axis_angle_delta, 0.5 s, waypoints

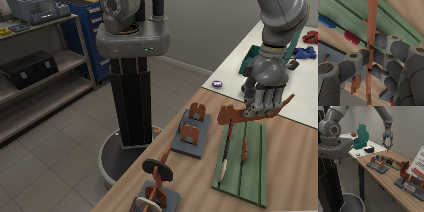R 452 401 1057, 11 1 -99, 99 6 11, 0, tips 0 -13 175, 30 10 177, 0 9 178, -30 9 178. Base. Camera 866 41 1465, -74 10 -66, 13 99 1

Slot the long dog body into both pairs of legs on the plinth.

position: -2.3 -4.4 0.1; rotation: -0.01 0.01 -1.00 33.8; gripper: 0.0; thumb: 0.0 3.0 -1.7; index: 0.0 -1.4 -0.7; middle: 0.0 -1.7 -0.8; ring: 0.0 -1.6 -0.8
base: 0.0 0.0 0.0
